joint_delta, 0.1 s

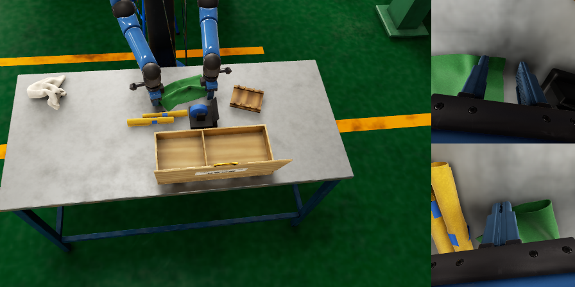R joints -16 19 66 0 -84 -83, 526 -88 875, 0 0 -100, -99 -16 0, 2. L joints -6 12 76 0 -88 -81, 504 174 879, -1 0 -100, 100 5 0, 42. Torso joints 836. Base. Camera 1534 -88 2312, -46 15 -88, 18 98 8

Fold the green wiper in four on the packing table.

R500498512500490500498 L500493521499491500500 B500500500
